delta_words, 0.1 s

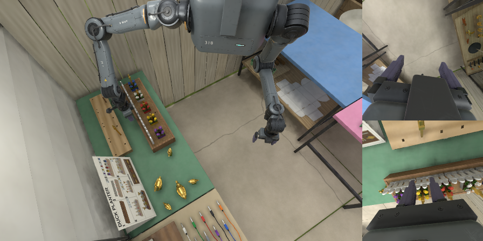R -389 1111 617, 2 100 1, -49 0 87, 36. L 414 1139 444, 0 100 0, -98 0 18, 94. Base. Camera 2117, -5 89 46, 100 6 0

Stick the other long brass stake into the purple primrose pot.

R left 49 up 4 near 19 tipaway 0 L right 0
